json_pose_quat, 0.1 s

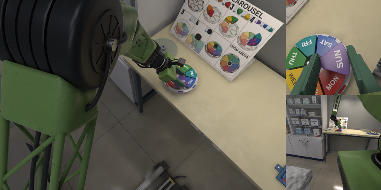R 911 33 877, 30 -60 -74, -87 -48 4, 47. Base. Camera 469 -68 1596, 36 26 -90, 53 -84 -3
{"arm": {"position": [0.911, 0.033, 0.877], "rotation": [0.199, 0.807, -0.468, 0.299], "gripper": 0.047}, "base": [0.000, 0.000, 0.000]}

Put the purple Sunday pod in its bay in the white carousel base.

{"arm": {"position": [0.914, 0.029, 0.861], "rotation": [0.211, 0.808, -0.463, 0.295], "gripper": 0.041}}
